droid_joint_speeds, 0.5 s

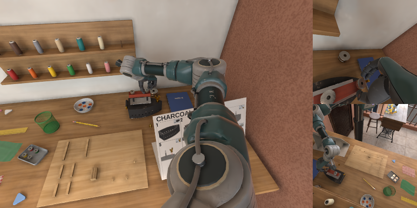R joints 62 76 -72 80 49 -90 106, 464 -602 180, -2 -1 -100, -16 -99 1, 33, tips 15 23 124, 24 71 125, 7 71 125, -10 40 63, -22 40 58. Torso joints 780. Base. Head -60 45. Camera 96 -77 704, 36 -61 -71, -86 -51 0

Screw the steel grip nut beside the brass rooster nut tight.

[-0.21, 0.45, -0.03, 0.25, 0.28, 1.29, -1.45, 0.65, 0.000, 0.000, 0.000, 0.000, 0.000, 0.000, 0.000, 0.000, 0.000, 0.000, 0.000, 0.002, 0.000, 0.000, 0.000, 0.000, 0.000, 0.000, 0.000, 0.00, 0.00]
